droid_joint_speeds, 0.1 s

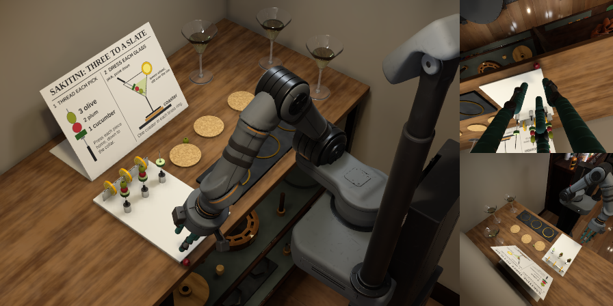R joints 10 -91 25 119 -49 44 74, 377 292 95, 38 1 -93, -41 90 -16, 39. Torso joints 815. Camera -268 945 1369, 42 -54 -73, -78 -62 1

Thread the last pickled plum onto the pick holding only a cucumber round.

[0.01, -0.27, 0.40, 0.00, -0.46, -0.16, 0.43, 0.69, 0.000]
